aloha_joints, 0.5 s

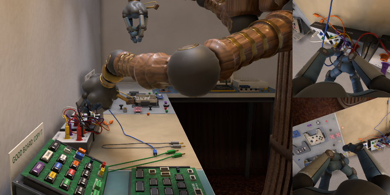R joints 87 109 -77 106 121 -97 -2, 521 -498 366, -7 14 -99, 90 44 0, 0, tips 0 20 148, 20 0 179, 0 -24 107, -20 0 179. L joints 40 76 -96 113 55 -44 29, 718 -70 112, 42 -62 -66, -43 51 -75, 0, tips 0 -20 150, 14 -2 176, 0 24 107, -13 -2 176. Torso joints 301. Base. Camera 581 1174 383, -6 -98 -18, -100 6 0
[0.704, 1.321, -1.679, 1.965, 0.968, -0.768, 0.510, 0.00, 0.000, -0.020, 0.150, 0.014, -0.002, 0.176, 0.000, 0.024, 0.107, -0.013, -0.002, 0.176, 1.517, 1.908, -1.340, 1.853, 2.111, -1.690, -0.036, 0.00, 0.000, 0.020, 0.148, 0.020, 0.000, 0.179, 0.000, -0.024, 0.107, -0.020, 0.000, 0.179, 0.301, 0.000, 0.000, 0.000]

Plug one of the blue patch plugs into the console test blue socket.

[0.697, 1.342, -1.709, 1.930, 1.042, -0.728, 0.463, 0.00, 0.000, -0.026, 0.143, 0.003, -0.002, 0.169, 0.000, 0.026, 0.113, -0.002, -0.002, 0.169, 1.517, 1.908, -1.339, 1.852, 2.113, -1.691, -0.036, 0.00, 0.000, 0.026, 0.142, 0.020, 0.000, 0.179, 0.000, -0.026, 0.113, -0.020, 0.001, 0.179, 0.300, 0.000, 0.000, 0.000]
